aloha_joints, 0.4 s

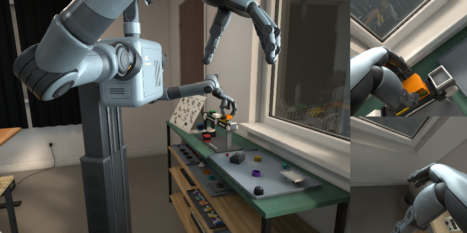R joints 0 81 40 103 -102 95 -165, 456 -441 523, 0 0 -100, 98 -18 0, 96, tips 17 -13 122, 29 106 123, 6 107 125, -18 107 121. L joints -30 42 19 127 27 -70 37, 395 506 214, 0 0 -100, -87 -50 0, 29, tips 17 -24 123, 26 -69 124, 6 -69 124, -13 -42 56. Torso joints 806. Base. Camera 465 -928 515, -25 94 -21, 97 26 -2
[-0.517, 0.736, 0.329, 2.225, 0.476, -1.227, 0.639, 0.30, 0.017, -0.024, 0.123, 0.026, -0.069, 0.124, 0.006, -0.069, 0.124, -0.013, -0.042, 0.056, -0.007, 1.419, 0.705, 1.793, -1.782, 1.659, -2.883, 1.00, 0.017, -0.013, 0.122, 0.029, 0.106, 0.123, 0.006, 0.107, 0.125, -0.018, 0.107, 0.121, 0.806, 0.000, 0.000, 0.000]

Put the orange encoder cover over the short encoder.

[-0.522, 0.715, 0.291, 2.203, 0.422, -1.193, 0.645, 0.14, 0.021, -0.057, 0.111, 0.025, -0.052, 0.119, 0.006, -0.052, 0.118, -0.013, -0.042, 0.057, -0.007, 1.418, 0.706, 1.793, -1.782, 1.660, -2.883, 1.00, 0.017, -0.013, 0.122, 0.029, 0.106, 0.124, 0.006, 0.107, 0.125, -0.018, 0.107, 0.121, 0.806, 0.000, 0.000, 0.000]
